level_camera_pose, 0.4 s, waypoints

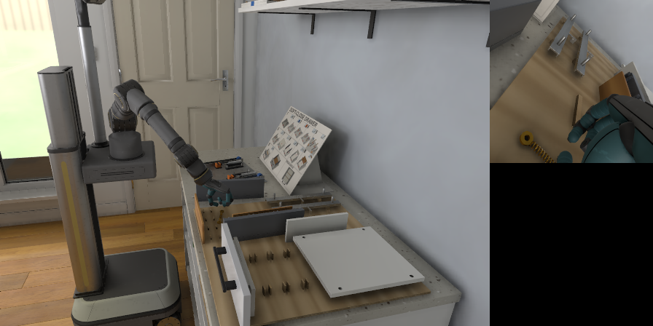R -72 580 1037, 0 100 0, 100 0 -5, 6, tips 14 26 90, 15 52 92, 5 37 63. Base. Camera 627, 1 37 93, 100 -2 0
R482645509500600500600500495006t500500500i500500500m500500500 B500500500

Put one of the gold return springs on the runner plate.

R482655509500600500600500496005t500499500i500499499
